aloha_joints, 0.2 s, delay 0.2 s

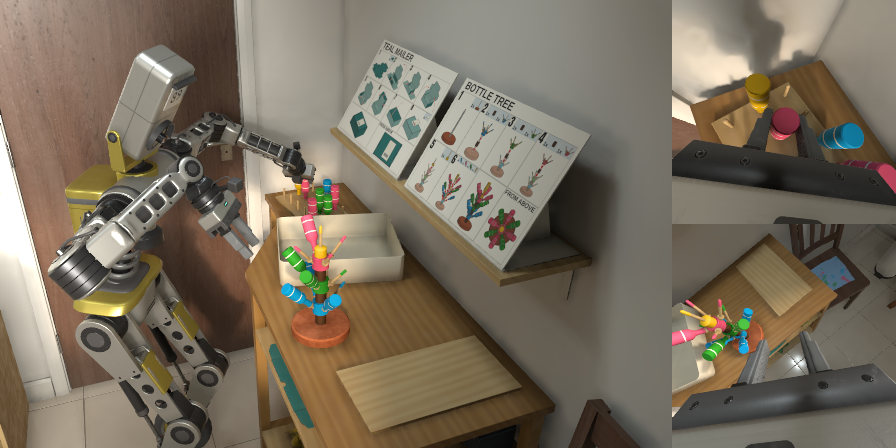R joints 129 70 -91 132 -89 90 62, 391 -250 374, 61 0 -79, -1 -100 0, 43. L joints 76 90 -101 82 -138 60 97, 347 728 93, 11 71 -70, 99 -16 0, 32. Torso joints 396. Base. Camera 706 -1365 1047, -10 88 -47, 99 12 1
[1.321, 1.568, -1.768, 1.425, -2.407, 1.046, 1.694, 0.29, 2.250, 1.222, -1.580, 2.304, -1.556, 1.577, 1.088, 0.39, 0.396, 0.000, 0.000, 0.000]

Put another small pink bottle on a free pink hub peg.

[1.375, 1.634, -1.677, 1.505, -2.395, 1.137, 1.558, 0.24, 2.250, 1.222, -1.580, 2.304, -1.556, 1.577, 1.088, 0.39, 0.396, 0.000, 0.000, -0.001]
